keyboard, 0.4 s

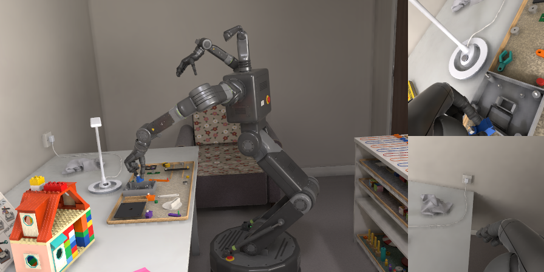R -122 218 2476, -12 91 -40, -96 0 29, 96, tips 15 -12 123, 21 106 124, 4 106 125, -13 107 122, -28 104 102. L -332 592 1703, 11 99 -10, 84 -15 -52, 2, tips 16 -36 124, 17 -61 125, 6 -45 62, -10 -43 56, -22 -42 51. Base. Camera 696, -2 24 97, 100 7 0

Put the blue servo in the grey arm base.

L> a1 r1 w16 i1 e16 x2
